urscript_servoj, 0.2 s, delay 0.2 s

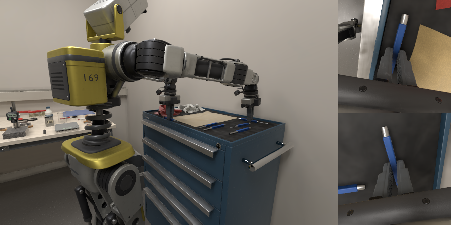R joints 81 35 -80 39 -101 77 -76, 624 -391 411, 17 -4 -98, 97 -18 17, 9. L joints 89 9 -99 96 -92 82 -18, 381 -33 412, 0 0 -100, 97 -26 0, 9. Torso joints 484. Base. Camera -308 -557 614, 78 60 -20, 61 -79 0
servoj([1.4130, 0.6195, -1.4040, 0.6824, -1.7612, 1.3519, -1.3211]) # right
rq_move(233) # right
servoj([1.5560, 0.1570, -1.7201, 1.6756, -1.6019, 1.4263, -0.3095]) # left
rq_move(233) # left
set_torso([0.484])
set_base([0.000, 0.000, 0.0000])

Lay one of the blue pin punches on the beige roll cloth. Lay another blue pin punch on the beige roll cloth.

servoj([1.4618, 0.6651, -1.4031, 0.7900, -1.7609, 1.4260, -1.2589]) # right
rq_move(255) # right
servoj([1.5980, 0.0588, -1.6651, 1.5029, -1.5400, 1.4818, -0.4035]) # left
rq_move(255) # left
set_base([0.000, 0.000, -0.0007])
